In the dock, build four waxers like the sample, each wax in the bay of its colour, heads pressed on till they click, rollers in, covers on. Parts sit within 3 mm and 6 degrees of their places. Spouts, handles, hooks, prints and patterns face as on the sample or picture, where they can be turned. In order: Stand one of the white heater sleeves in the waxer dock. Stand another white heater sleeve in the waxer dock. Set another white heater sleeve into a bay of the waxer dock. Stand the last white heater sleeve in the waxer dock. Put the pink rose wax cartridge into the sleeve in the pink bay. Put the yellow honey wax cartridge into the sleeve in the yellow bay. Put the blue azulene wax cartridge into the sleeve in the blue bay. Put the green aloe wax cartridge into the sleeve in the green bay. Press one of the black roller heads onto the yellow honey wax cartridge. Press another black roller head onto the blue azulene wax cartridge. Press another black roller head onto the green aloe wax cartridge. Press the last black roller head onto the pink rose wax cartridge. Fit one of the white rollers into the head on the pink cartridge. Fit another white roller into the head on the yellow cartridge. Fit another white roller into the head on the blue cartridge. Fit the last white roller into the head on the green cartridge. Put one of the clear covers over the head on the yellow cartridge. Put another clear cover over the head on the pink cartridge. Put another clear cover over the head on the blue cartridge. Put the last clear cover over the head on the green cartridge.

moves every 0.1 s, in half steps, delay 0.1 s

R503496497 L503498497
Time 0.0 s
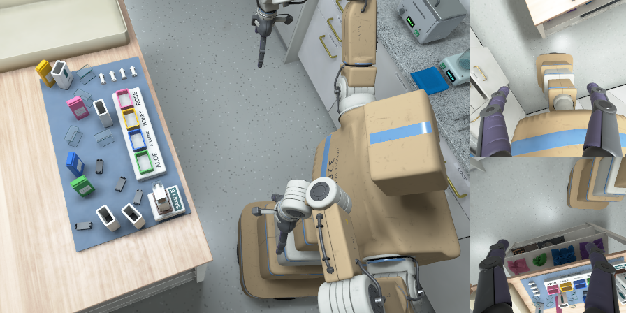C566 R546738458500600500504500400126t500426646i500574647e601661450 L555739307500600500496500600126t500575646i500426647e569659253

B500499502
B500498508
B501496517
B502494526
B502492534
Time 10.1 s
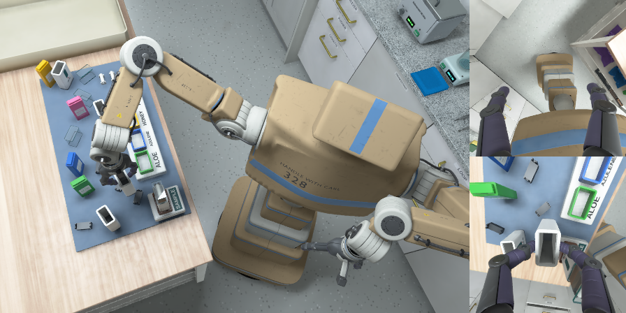C566 R440771351500600499586500552031t500475646i500523646e467673395 L591739285500600500405500532126t500575646i500426647e646659280

R533498585501518501500
R533498576500516500500
R530498565501514499500
R524498549501512499500
R517498536
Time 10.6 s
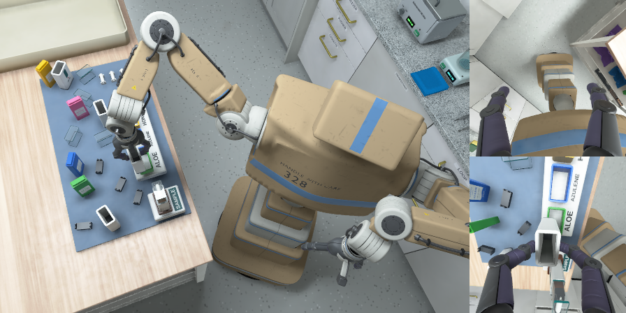C566 R448772370500600500592500539031t500475646i500523646e476670409 L591739285500600500405500532126t500575646i500426647e646659280

R512498522500504500500
R507498510
R504500504
R501500501
hold
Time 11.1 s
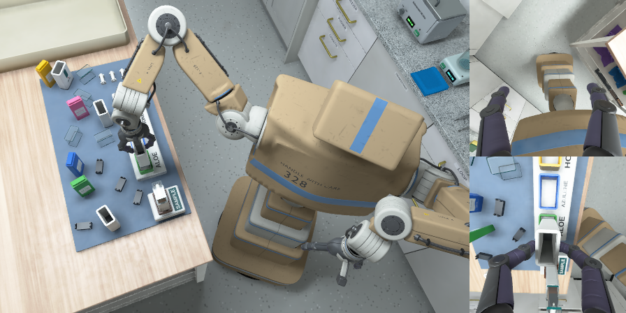C566 R450773374500600500593500536031t500475646i500523646e478670410 L591739285500600500405500532126t500575646i500426647e646659280

hold
hold
R503504500501500501500
R503512500501498504500
R503518500
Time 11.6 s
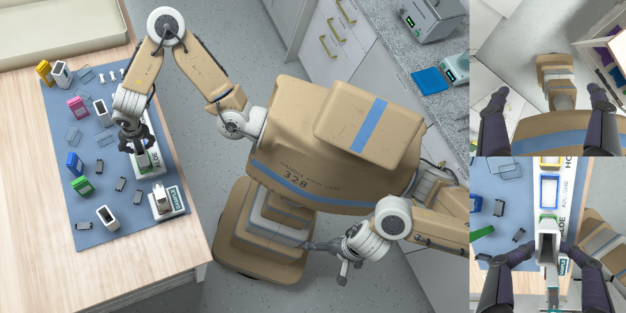C566 R450774374499600500593501536031t500475646i500523646e477671410 L591739285500600500405500532126t500575646i500426647e646659280

R503516500
R504520502
R504522502
R503524500
R501520501
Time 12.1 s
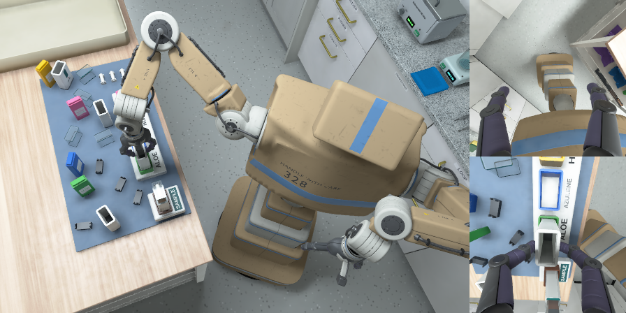C566 R450781374499600500593501537031t500475646i500523646e473674409 L591739285500600500405500532126t500575646i500426647e646659280

R503512503
R504504502
R503500500
hold
hold
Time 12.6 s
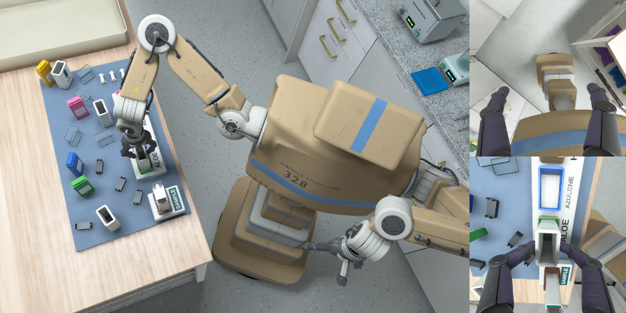C566 R450783374498600500593501537031t500476645i500523646e472676409 L591739285500600500405500532126t500575646i500426647e646659280

Rt500512496i500484495
R501498501t500504499i500494499
Rt500499500i500501500
R503494503t500499500
R504484502t500497500i500502500
R503472500t500495500i500505500
R501460499t500493500i500508500
R499456493500498500500t500495500
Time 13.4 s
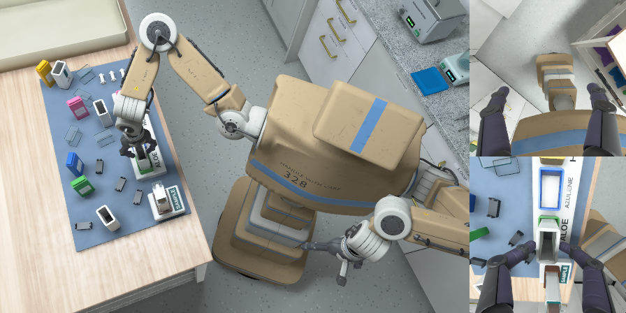C566 R450779374498600500593501537041t500470646i500528646e475673410 L591739285500600500405500532126t500575646i500426647e646659280

R492468474500494500500i500504500
R483484453500492500500
R470500427500488500500
R462508410500486500500e443528427
R458512397500484500500
